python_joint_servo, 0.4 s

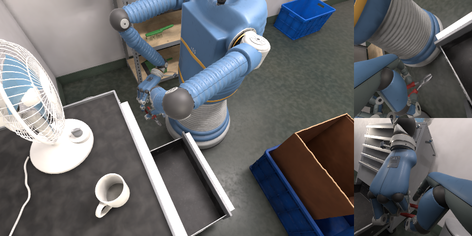R joints 91 -9 9 126 -21 97 -6, 449 -5 371, 33 44 -83, 81 32 49, 46, tips 27 25 198, 27 125 200, 11 70 119, -19 64 106. L joints 97 20 43 118 71 28 112, 446 56 335, 53 -17 -83, 83 31 46, 21, tips 29 -42 176, 31 -106 178, 11 -72 102, -19 -69 90. Torso joints 73. Camera 651 765 1453, -26 -47 -84, -90 44 3
right.servo_j([1.596, -0.155, 0.152, 2.201, -0.372, 1.696, -0.100])
right.gripper.move(0.046)
right.move_thumb(0.027, 0.025, 0.198)
right.move_index(0.027, 0.125, 0.200)
right.move_middle(0.011, 0.070, 0.119)
right.move_ring(-0.019, 0.064, 0.106)
left.servo_j([1.685, 0.348, 0.743, 2.056, 1.246, 0.497, 1.961])
left.gripper.move(0.021)
left.move_thumb(0.029, -0.042, 0.176)
left.move_index(0.031, -0.106, 0.178)
left.move_middle(0.011, -0.072, 0.102)
left.move_ring(-0.019, -0.069, 0.090)
torso.move(0.073)

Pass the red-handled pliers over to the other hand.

right.servo_j([1.578, -0.163, 0.157, 2.164, -0.363, 1.679, -0.100])
right.gripper.move(0.047)
right.move_ring(-0.019, 0.065, 0.106)
left.servo_j([1.685, 0.349, 0.744, 2.057, 1.244, 0.497, 1.962])
left.gripper.move(0.006)
left.move_thumb(0.032, -0.064, 0.168)
left.move_index(0.035, -0.085, 0.169)
